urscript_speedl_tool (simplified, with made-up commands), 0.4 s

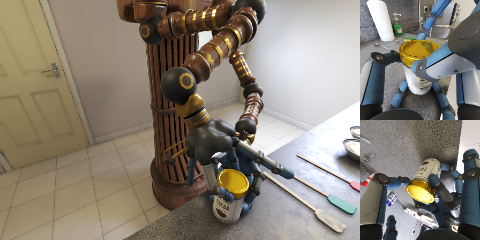R 134 353 299, 49 84 -24, 43 0 90, 77, tips 0 -49 178, 135 0 167, 0 48 178, -131 0 170. L 139 426 305, -42 26 -87, -72 -68 14, 100, tips 0 62 178, 62 -2 178, 4 -57 178, -57 4 178. Camera 481, 0 49 87, 100 1 0

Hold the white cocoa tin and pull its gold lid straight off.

right: speedl(in_tool([-0.006, 0.002, -0.009, 0.00, 0.00, 0.00]), a=5)
right: rq_move(174)
right: set_thumb([0.000, 0.000, 0.000])
right: set_index([-0.019, 0.000, 0.011])
right: set_middle([0.000, 0.000, 0.000])
right: set_ring([0.003, 0.000, 0.003])
left: speedl(in_tool([0.000, 0.000, 0.000, 0.00, 0.00, 0.00]), a=5)
left: rq_move(145)
left: set_thumb([0.000, -0.006, 0.000])
left: set_index([-0.005, -0.012, 0.000])
left: set_middle([0.016, 0.008, -0.001])
left: set_ring([0.010, 0.018, 0.000])
